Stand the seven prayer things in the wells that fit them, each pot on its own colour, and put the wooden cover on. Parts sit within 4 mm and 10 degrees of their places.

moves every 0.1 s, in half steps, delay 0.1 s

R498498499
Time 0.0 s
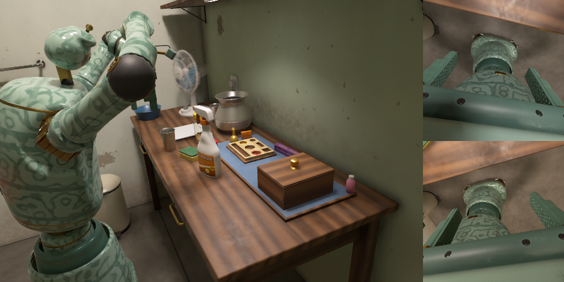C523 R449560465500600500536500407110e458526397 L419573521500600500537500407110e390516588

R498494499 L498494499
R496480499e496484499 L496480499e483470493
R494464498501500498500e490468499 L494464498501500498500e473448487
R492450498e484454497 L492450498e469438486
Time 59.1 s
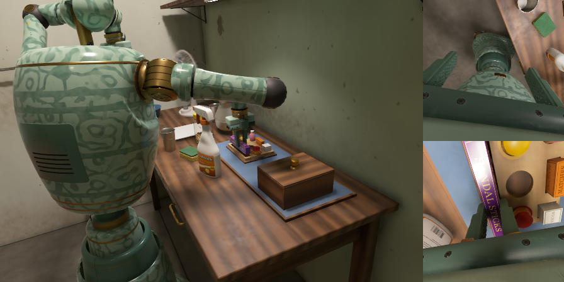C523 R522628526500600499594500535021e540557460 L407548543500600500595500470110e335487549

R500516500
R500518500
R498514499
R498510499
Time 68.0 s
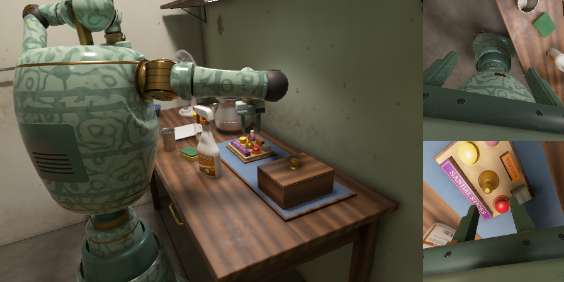C523 R534615527501600499600499502049e541551459 L407548543500600500595500470110e335487549

R533478399499536502500
R534480395500536500500
R534482395500536500500
R534484395500538500500
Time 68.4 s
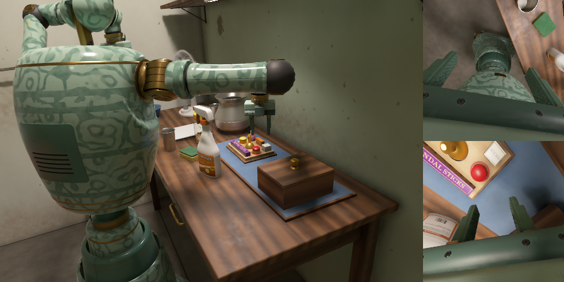C523 R540610506501600499597499476049e540542439 L407548543500600500595500470110e335487549

R534484395500538500500e463452412
R534486395500536500500e457458417
R534488395499536502500e454460426
R534490393497538501500e452462434
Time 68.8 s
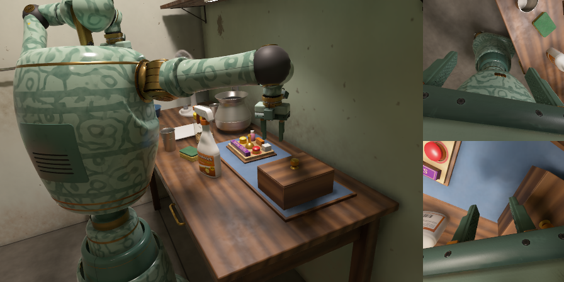C523 R546607486501600500588499453049e532531420 L407548543500600500595500470110e335487549

R534492395498538499500e450468440
R534494400500536500500e452474447
R529500411500530500500e459480457
R523504428500524500500e469488471
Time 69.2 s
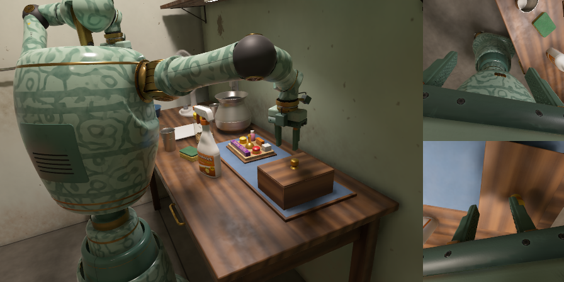C523 R553605464500600499572499431049e521524406 L407548543500600500595500470110e335487549

R515508452498518499500e482496484
R509510473498510499500
R504506489
hold
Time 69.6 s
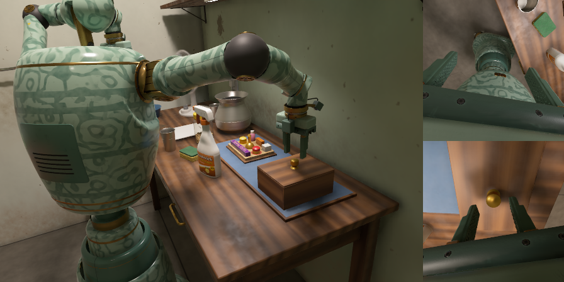C523 R557607453500600499562499421049e517522402 L407548543500600500595500470110e335487549

R500500500500500500500
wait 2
R498508499
R497520501
R499534502
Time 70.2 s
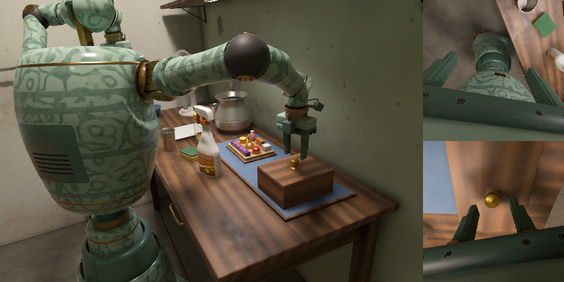C523 R557607453500600499562499421049e517522402 L407548543500600500595500470110e335487549

R501540503
R501534503
R500522500
hold
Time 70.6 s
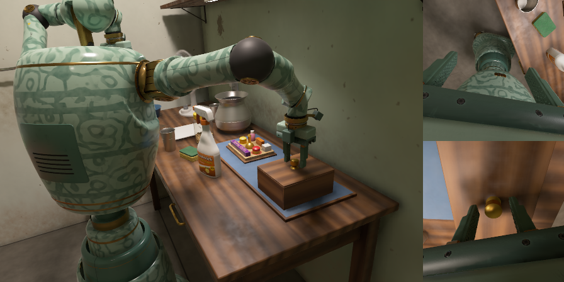C523 R557615453500600499562499421049e520525404 L407548543500600500595500470110e335487549

hold
hold
R500500500500500500493
hold
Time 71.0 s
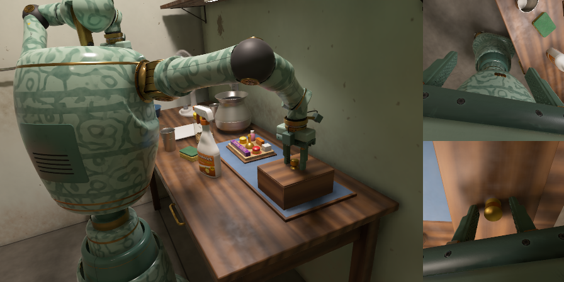C523 R557617453500600499562499421049e520525404 L407548543500600500595500470110e335487549

hold
R498498499500500500493
hold
R500500500500500500493
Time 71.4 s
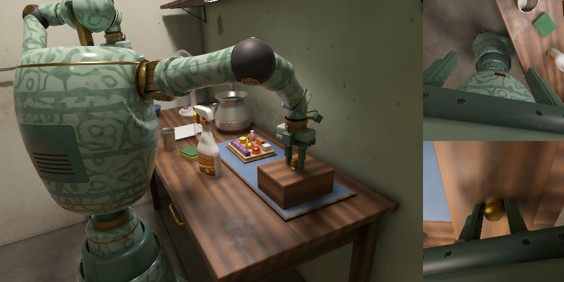C523 R557617453500600499562499421035e520525404 L407548543500600500595500470110e335487549

R500500500
R500500500500500500493
hold
R501498498500500500493
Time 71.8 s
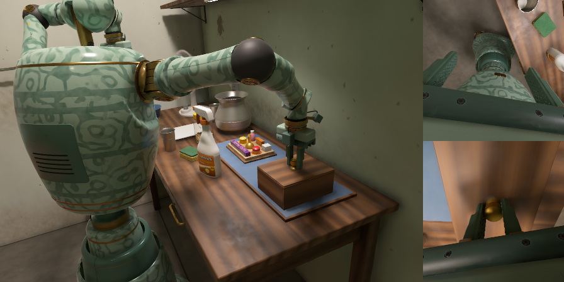C523 R557617453500600499562499421025e520525404 L407548543500600500595500470110e335487549

hold
hold
R498498499
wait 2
R496492505500498500500
R493484510500494500500
R486474523500486500500
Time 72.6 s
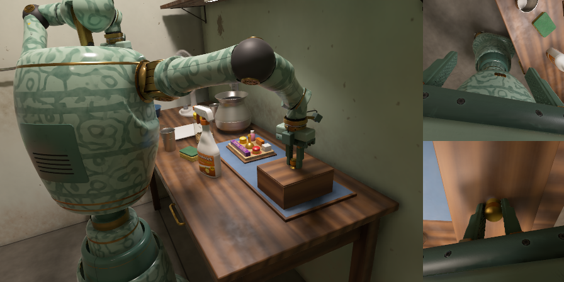C523 R557616453500600499562499422025e520525404 L407548543500600500595500470110e335487549

R478470535500480500500e502502501
R471464550500472500500
R468462561500466500500
R466464565500464500500
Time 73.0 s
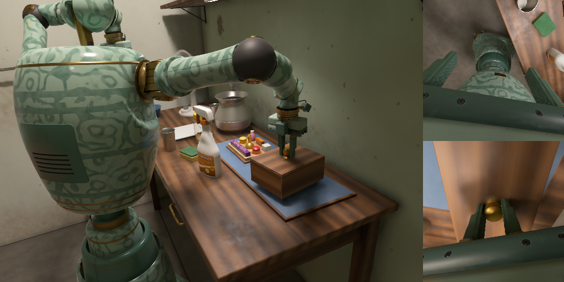C523 R553611461500600499573499431025e521525405 L407548543500600500595500470110e335487549

R466468567502462501500
R468468567502462501500
R470468568502462501500
R472470569500462500500
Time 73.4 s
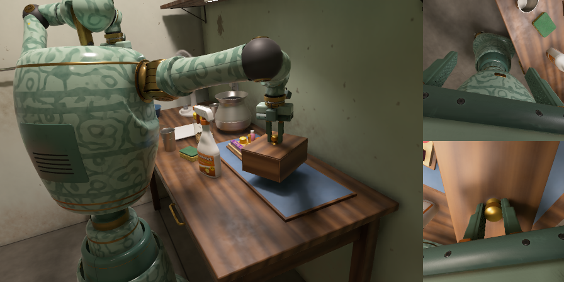C523 R546604475501600499589499454025e526526411 L407548543500600500595500470110e335487549

R472472569500462500500
R473472569502462501500
R475472570502462501500
R477474570500462500500
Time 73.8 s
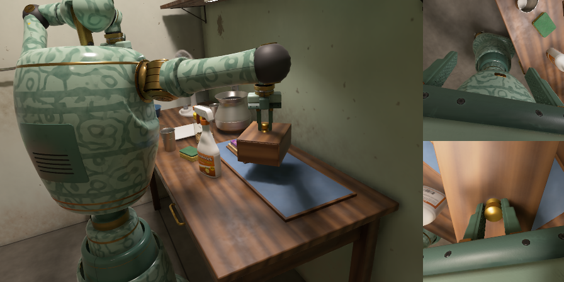C523 R540598490501600499598499482025e532530421 L407548543500600500595500470110e335487549

R477476570500462500500
R479476571502464501500
R481476572502464501500
R484478570500462500500
